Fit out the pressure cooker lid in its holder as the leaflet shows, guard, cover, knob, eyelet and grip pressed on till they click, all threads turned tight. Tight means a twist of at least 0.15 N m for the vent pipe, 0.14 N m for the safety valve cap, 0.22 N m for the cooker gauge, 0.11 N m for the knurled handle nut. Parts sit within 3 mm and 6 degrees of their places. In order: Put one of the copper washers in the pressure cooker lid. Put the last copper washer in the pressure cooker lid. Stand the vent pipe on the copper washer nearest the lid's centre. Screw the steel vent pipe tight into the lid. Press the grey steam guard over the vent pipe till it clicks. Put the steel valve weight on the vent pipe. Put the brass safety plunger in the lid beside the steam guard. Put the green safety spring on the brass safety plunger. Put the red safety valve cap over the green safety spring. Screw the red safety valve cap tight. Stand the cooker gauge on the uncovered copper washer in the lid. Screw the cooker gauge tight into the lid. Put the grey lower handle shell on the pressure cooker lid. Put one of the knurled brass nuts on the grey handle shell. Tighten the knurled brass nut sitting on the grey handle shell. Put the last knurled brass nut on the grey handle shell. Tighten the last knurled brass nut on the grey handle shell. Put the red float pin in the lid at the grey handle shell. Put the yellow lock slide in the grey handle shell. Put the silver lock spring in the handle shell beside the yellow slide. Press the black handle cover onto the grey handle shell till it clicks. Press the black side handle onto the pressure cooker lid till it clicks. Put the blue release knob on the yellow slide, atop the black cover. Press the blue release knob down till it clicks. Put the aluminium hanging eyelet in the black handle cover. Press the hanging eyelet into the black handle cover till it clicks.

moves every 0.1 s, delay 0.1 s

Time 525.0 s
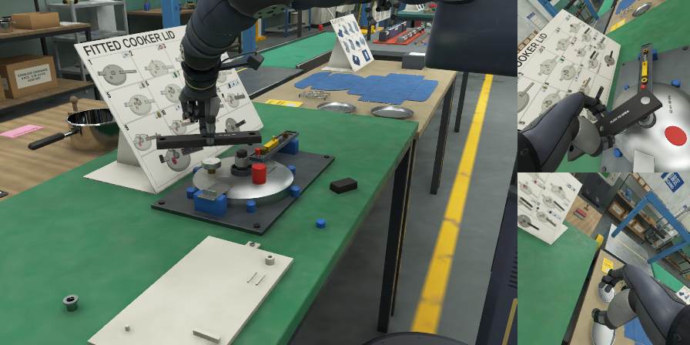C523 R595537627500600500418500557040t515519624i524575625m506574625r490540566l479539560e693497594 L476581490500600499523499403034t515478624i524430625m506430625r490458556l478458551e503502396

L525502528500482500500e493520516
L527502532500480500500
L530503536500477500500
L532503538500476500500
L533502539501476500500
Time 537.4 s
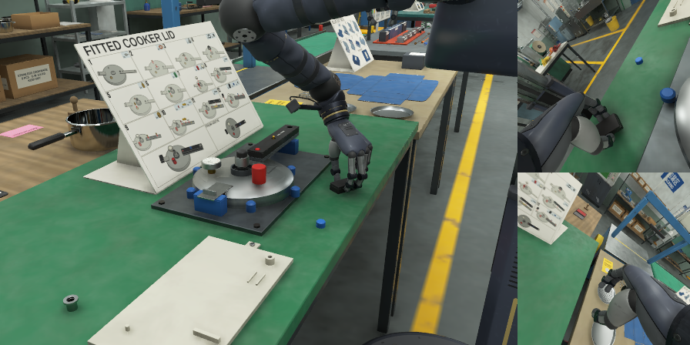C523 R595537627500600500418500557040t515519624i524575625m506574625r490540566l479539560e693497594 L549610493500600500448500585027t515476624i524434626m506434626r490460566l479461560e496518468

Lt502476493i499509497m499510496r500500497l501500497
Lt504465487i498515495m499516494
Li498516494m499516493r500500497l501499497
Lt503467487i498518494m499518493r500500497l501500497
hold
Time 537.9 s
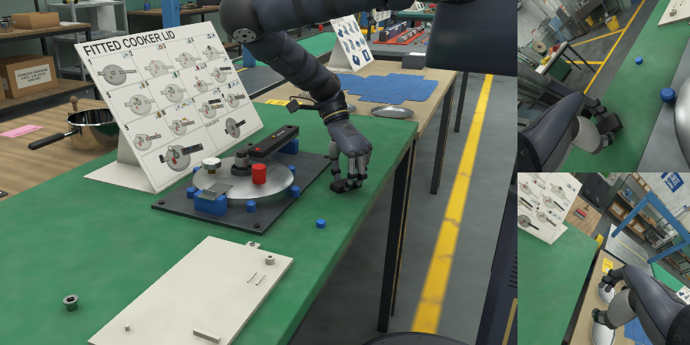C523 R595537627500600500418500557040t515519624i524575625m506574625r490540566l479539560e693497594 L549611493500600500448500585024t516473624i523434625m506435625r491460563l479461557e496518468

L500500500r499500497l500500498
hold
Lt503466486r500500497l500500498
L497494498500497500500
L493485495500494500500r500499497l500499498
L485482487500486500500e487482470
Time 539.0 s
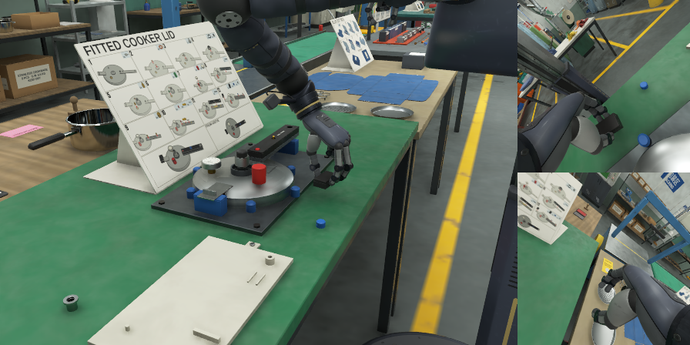C523 R595537627500600500418500557040t515519624i524575625m506574625r490540566l479539560e693497594 L536602481500600500416500554024t515474624i524435625m506435625r490459557l478459551e490509440

L468492475500470500500
L468492476499470500500
L466492481500470500500
L464492486500470500500
L462492491500470500500
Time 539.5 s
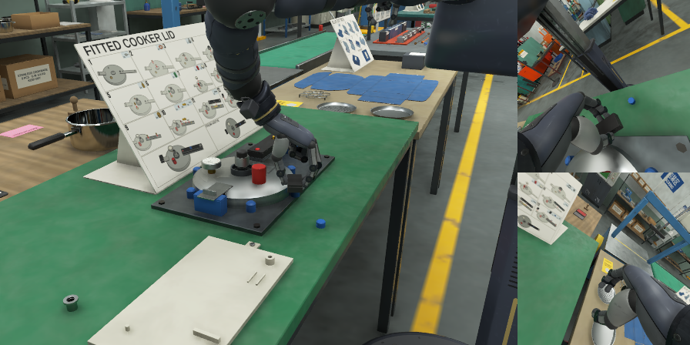C523 R595537627500600500418499557040t515519624i524575625m506574625r490540566l479539560e693497594 L518597468500600500400500498024t515474624i524435625m507435625r490457556l478459551e498506407

L460491496500470500500
L459492497500470500500
L459492497500470500500e507494488
L460492497500470500500
L460492498500471501500
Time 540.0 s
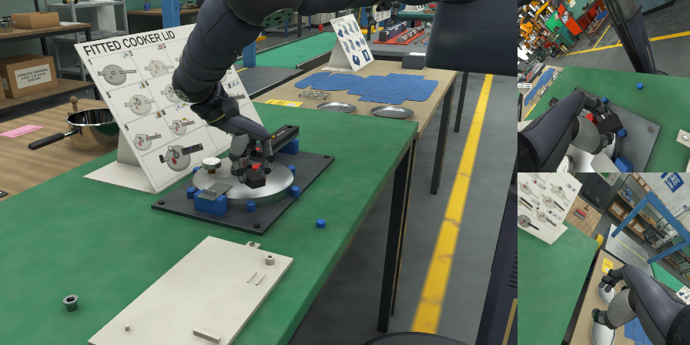C523 R595537627500600500418500557040t515519624i524575625m506574625r490540566l479539560e693497594 L498593464500600500415501448024t515474624i524435625m507435625r490457556l478459551e504503395

L465495498500473501500
L470499498500477500500
L479506498500485500500
L490512499500493501500
L497510500500497501500
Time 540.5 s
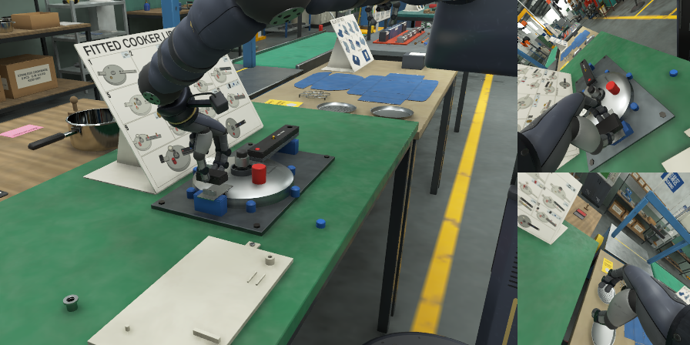C523 R595537627500600500418500557040t515519624i524575625m506574625r490540566l479539560e693497594 L478591463500600500452501412024t515474624i524435625m507435625r490457556l478459551e506503392

L499504500
hold
hold
hold
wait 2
L501501501500501500500
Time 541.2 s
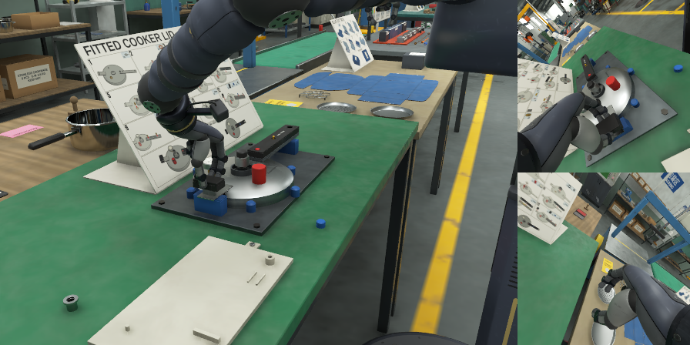C523 R595537627500600500418500557040t515519624i524575625m506574625r490540566l479539560e693497594 L477594463500600500454500411024t515474624i524435625m507435625r490457556l478459551e506504392

L501502501
L500503500
L500503500
hold
hold
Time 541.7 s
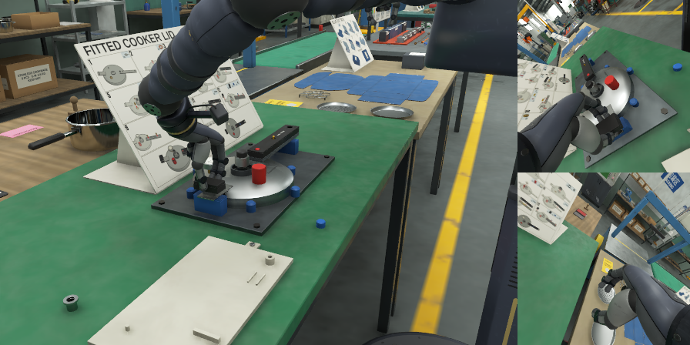C523 R595537627500600500418500557040t515519624i524575625m506574625r490540566l479539560e693497594 L477595463500600500453500412024t515474624i524435625m507435625r490457556l478459551e505505393

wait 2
L500500499500499500500
L499501499
L500502500
L500503500
L500503500
hold
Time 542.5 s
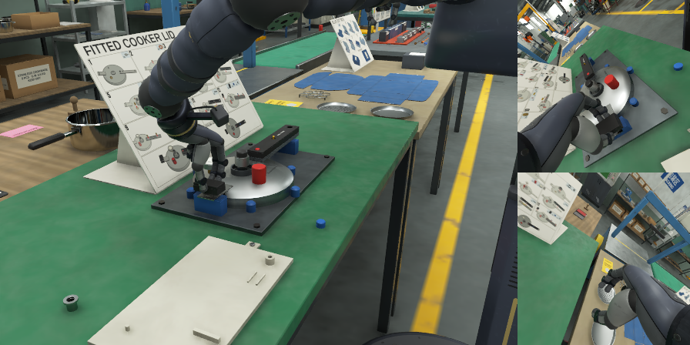C523 R595537627500600500418500557040t515519624i524575625m506574625r490540566l479539560e693497594 L477596463500600500454500411024t515474624i524435625m507435625r490457556l478459551e505505393

hold
hold
L500502500
L500505500
L500506500
L500506500
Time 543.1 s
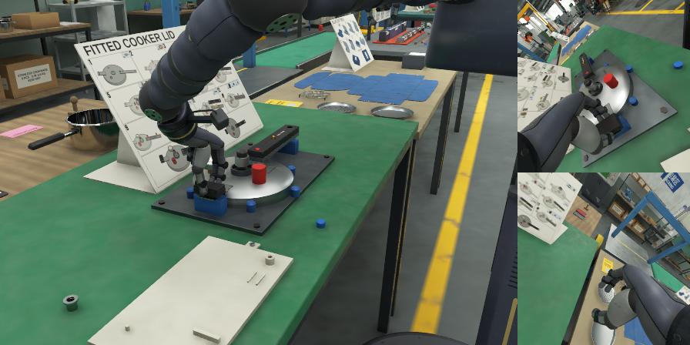C523 R595537627500600500418500557040t515519624i524575625m506574625r490540566l479539560e693497594 L477598463500600500454500411024t515474624i524435625m507435625r490457556l478459551e505505394

L500506500
L500508499
L500510499
L500512499
L500512499
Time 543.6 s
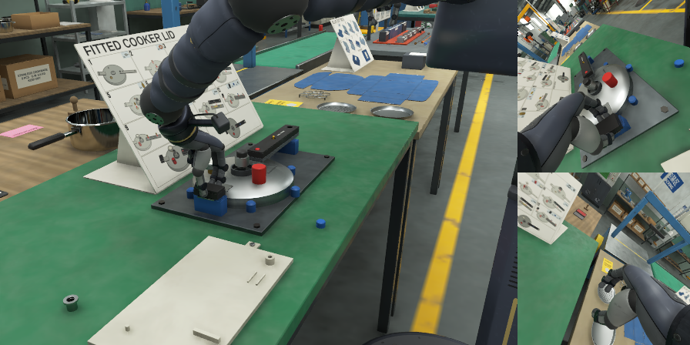C523 R596537627499600500418499557040t515519624i524575625m506574625r490540566l479539560e693497594 L477599463499600501454500411024t515474624i524436625m507436625r490457556l478459551e505506394

hold
hold
hold
L500508498
L500505498
L500503499
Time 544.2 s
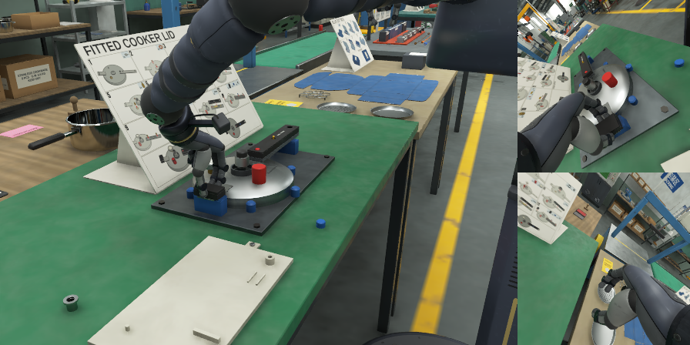C523 R596537627499600500418499557040t515519624i524575625m506574625r490540566l479539560e693497594 L477599463499600501454500411024t515475624i524436625m507436624r490457556l478459551e505506394

L500501499t503473491i498512496m499512495e499497501
Lt501491498i499504499m500504499
Lt500501500i500499500m500500499
Lt500502500i500498500m500498500
Lt500503500i500497500m500497500
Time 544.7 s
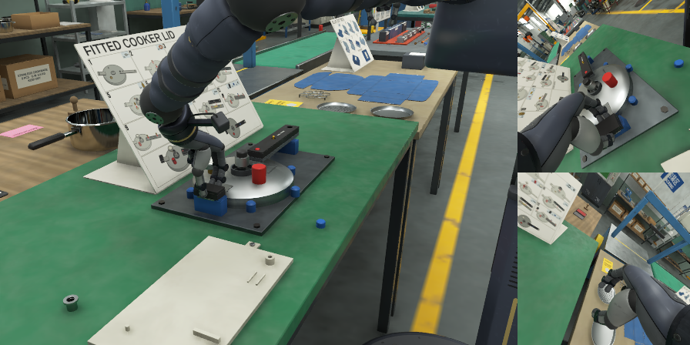C523 R595537627500600500418500557040t515519624i524575625m506574625r490540566l479539560e693497594 L477599463499600500454500411027t515477624i524434625m507434625r490457556l478459551e504505394

Lt500504500i500496500m500496500
Lt500505500i500493500m500493500r500500503l500500503
Lt500503500r500501504l500501503
Lt500501500r500502507l501502506
Lt500499500r500501504l500501504
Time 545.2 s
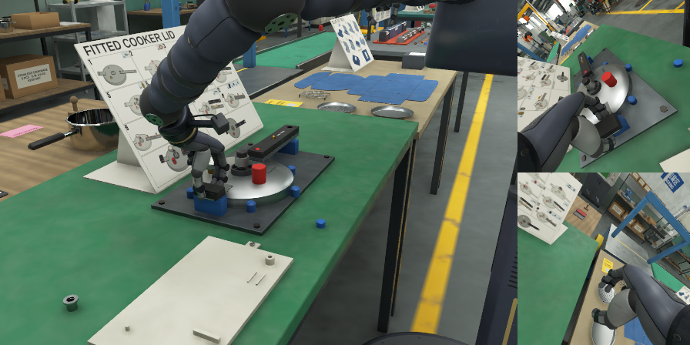C523 R595537627500600500418500557040t515519624i524575625m506574625r490540566l479539560e693497594 L477599463500600500454500411040t515481624i524427625m507427625r490458559l478459554e504506395

Lr499499503l500500503
Lr500500502l500500502
Lr500500502
hold
Lr500501501l501500501
L500498500r500501501
L502489499
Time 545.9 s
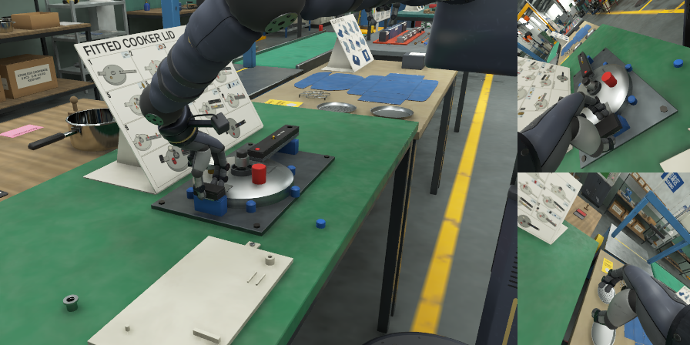C523 R595537627500600500418500557040t515519624i524575625m506574625r490540566l479539560e693497594 L477599463500600500454500411039t515480624i524426625m507426625r490459565l479461559e504505394

L507481498500501500500t500496500i500504500m500503500r500500501l500500501
L523484494500505500500m500504500r500500501
L539492491500508500500t500496500i500504500
L547501488499508500500t500501500i499500500m500499500
L549508488500509499500t500492499i499504500m500503500r500500499l500500499
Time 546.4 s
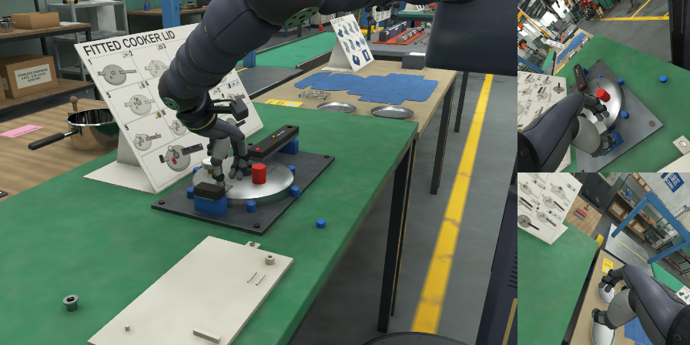C523 R595537627500600500418500557040t515519624i524575625m506574625r490540566l479539560e693497594 L489593460499600500447500415031t515477624i524430625m507430625r490459566l479461560e510503387

L549510488500509499500t500499500i500501500m500502500r500501500l501500500
L548510488500509500500t500492499i500504500m500504500r500500499l500500499
L548509489500509500500t501483495i499509497m499509497r500500497l500500497
L547509489500509499500t500497500i500502500m500501500r500499500l500501500
L541508490500508499500t500507502i500496501m500497501r500500501l500500501
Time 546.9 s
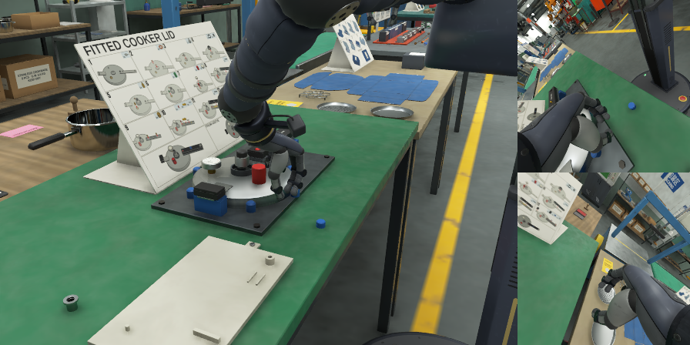C523 R595537627500600500418500557040t515519624i524575625m506574625r490540566l479539560e693497594 L517598454499600500433500426012t516464621i523438624m506436623r490460564l478461558e518503379

L534508492500506499500t499512503
L524509494500504500500
L515509496500503500500
L507505498
hold
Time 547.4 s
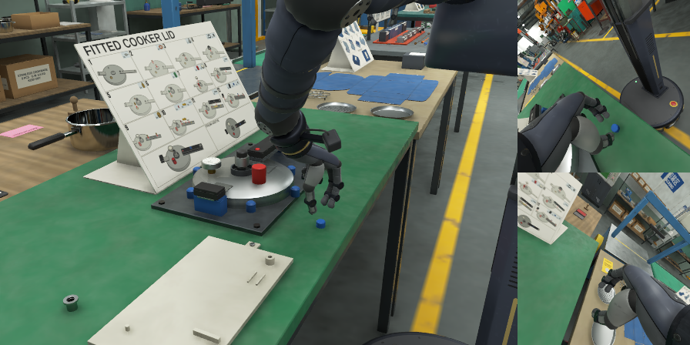C523 R595537627500600500418500557040t515519624i524575625m506574625r490540566l479539560e693497594 L531603451500600500426500432028t515474624i523432625m506432625r490460566l478461559e520503378

L500500500
hold
L500501500
L499507500
L499514500
L499515500
L500514500
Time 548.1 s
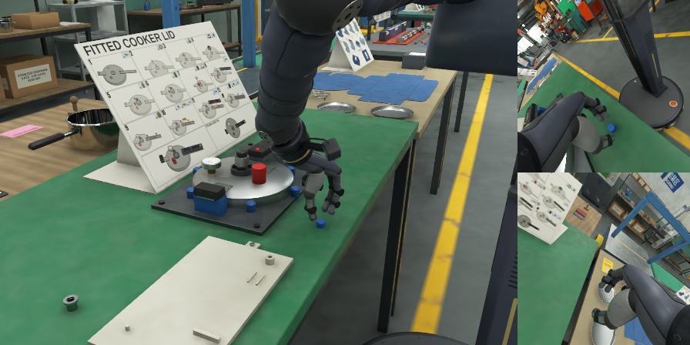C523 R595537627500600500418500557040t515519624i524575625m506574625r490540566l479539560e693497594 L531607451500600500426500432028t515475624i523432625m506432625r490460566l478461559e518505380

L500511500
L500508499
L500504500
hold
hold
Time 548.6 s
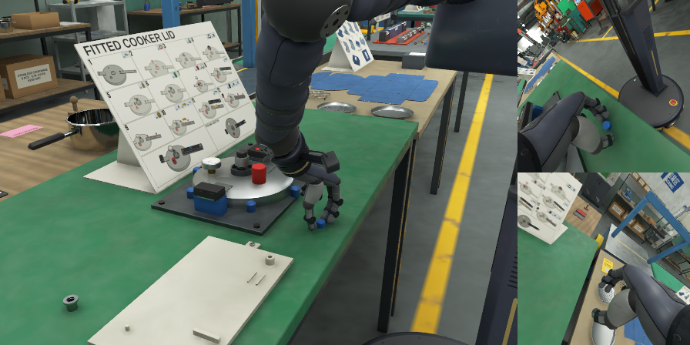C523 R595537627500600500418500557040t515519624i524575625m506574625r490540566l479539560e693497594 L531611451500600500426500432028t515475624i523432625m506432625r490460566l478461559e515507382

Lt500496500i500504500m500504500
Lt500495500i500505500
Li500505500m500505500
Lt500496500i500505500m500505500
Lt500496500i500505500
Lt500496500i500506500m500505500
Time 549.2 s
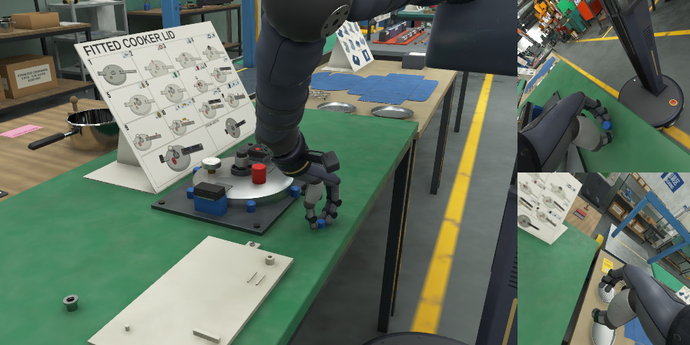C523 R595537627500600500418500557040t515519624i524575625m506574625r490540566l479539560e693497594 L531611451500600500426500432017t515469624i523438626m506438625r490460566l478461559e515507382

Lt500496500i500506500m500505500
Lt500501500i500501499m500505500
L500501499t500497499i500503499m500501499
Lt501490497i499505498m500502498r500500499l501500499
Lt502485496i499507498m500504498r500500497l501500497
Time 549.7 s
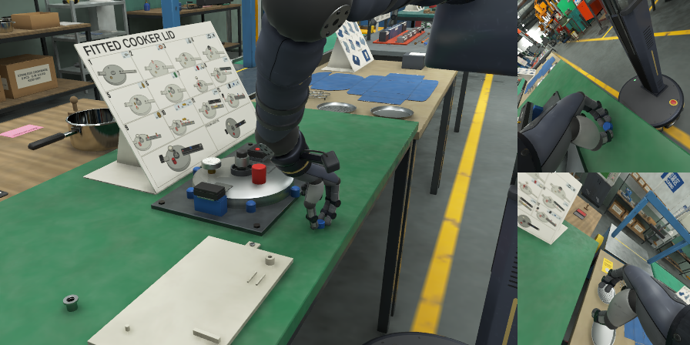C523 R595537627500600500418500557040t515519624i524575625m506574625r490540566l479539560e693497594 L531611451500600500426500432012t515469624i524441626m506442625r490460566l478461559e515507382

Lt502484495i499508497m500505497
Lm499506497r500500497l501500497
Lr500500497l500500498
Ll500500498
Lr500500497l500500498
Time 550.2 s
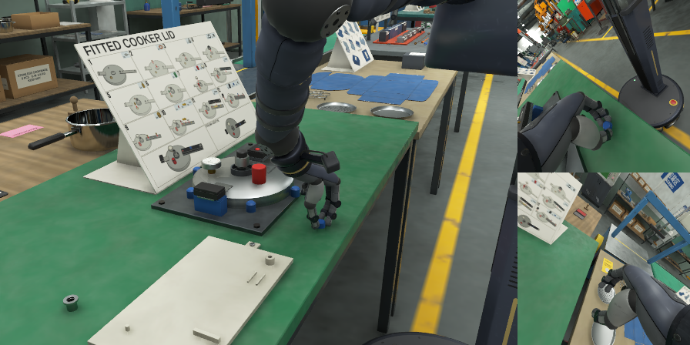C523 R595537627500600500418500557040t515519624i524575625m506574625r490540566l479539560e693497594 L531611451500600500426500432010t515466624i525442625m506442624r490460561l479461555e515507382

hold
L500499501i498508497m500505498r500499497l500499498
L499491506500499500500
L497482513500497500500
L493480528500493500500t502487496i498509497r499499498l500499499
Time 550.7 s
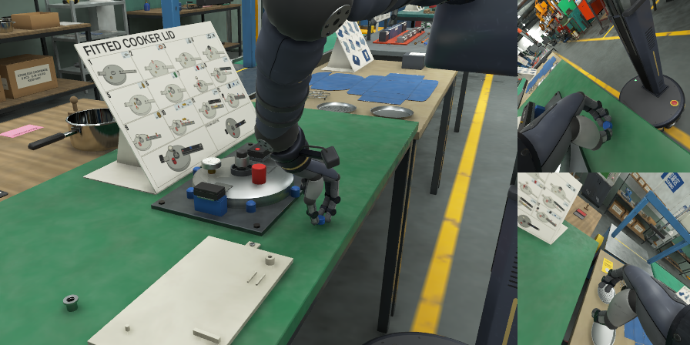C523 R595537627500600500418500557040t515519624i524575625m506574625r490540566l479539560e693497594 L531609453500600500427500431009t515466624i525441625m506442624r491459558l479460553e515506382

L489482542500489500500
L488484549500487500500
L488485551500487500500r500498499l500499499
L488485551500487500500
L488486549500487500500
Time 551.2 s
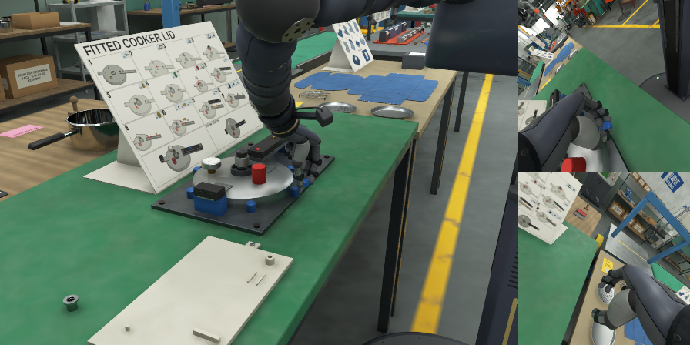C523 R595537627500600500418500557040t515519624i524575625m506574625r490540566l479539560e693497594 L524599477500600499444500417009t515466624i525442625m506442624r490457556l478458551e508508391

L488486550501487500500e479499534
L488486550501487500500e481500537
L488486550500487500500e483500537
L488486550500487500500e486503536
L488485550500487500500e488502537
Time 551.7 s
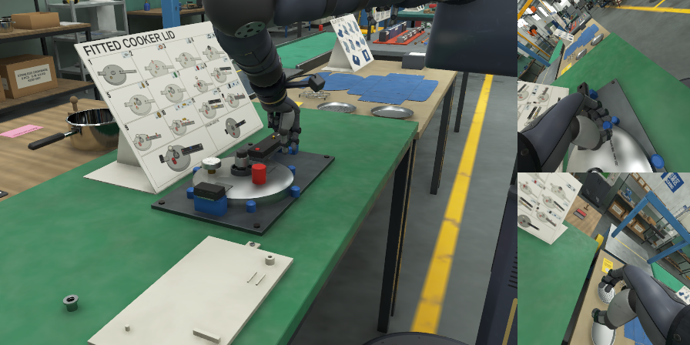C523 R595537627500600500418500557040t515519624i524575625m506574625r490540566l479539560e693497594 L517592505500600500465500406009t515466624i525442625m506442624r490457556l478458551e496509410

L489487548500487500500
L489491543501489501500
L491497535501491501500
L494505522500494500500
L497511510500496500500
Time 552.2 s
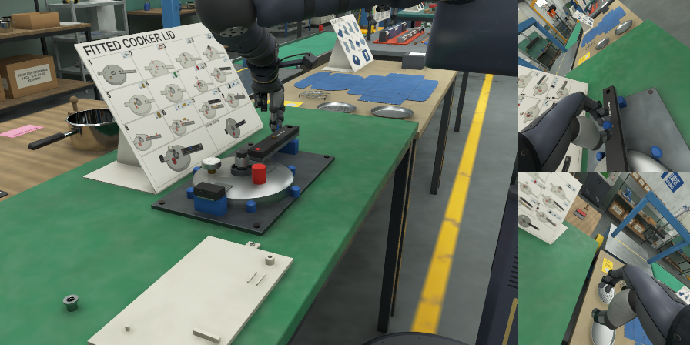C523 R595537627500600500418500557040t515519624i524575625m506574625r490540566l479539560e693497594 L511587528500600500485500401009t515466624i525442625m506442624r490457556l478458551e491511430

L499508503
L500503500
hold
hold
L500502500t503486496i497510497
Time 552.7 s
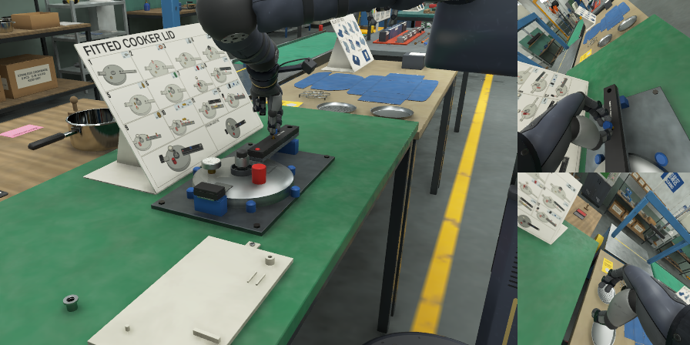C523 R595537627500600500418500557040t515519624i524575625m506574625r490540566l479539560e693497594 L510590529500600500487500401009t515466624i525442625m506442624r490457556l478458551e491514433

L500504500
L500503499
hold
hold
hold
L499500501
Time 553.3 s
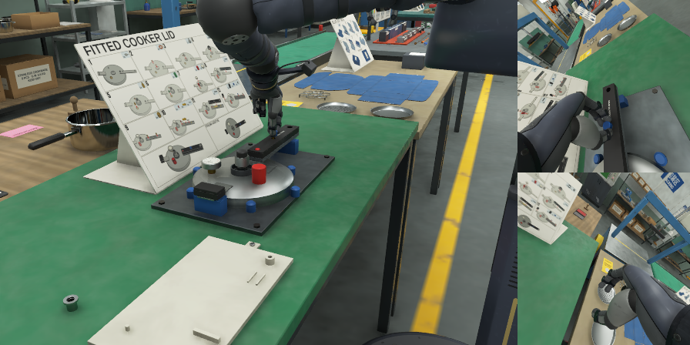C523 R595537627500600500418500557040t515519624i524575625m506574625r490540566l479539560e693497594 L510591529500600500487500401010t515466624i524441626m506442624r490457556l478458551e491514433

L499501501
L500502501
L501503500
L500503500
L500503500
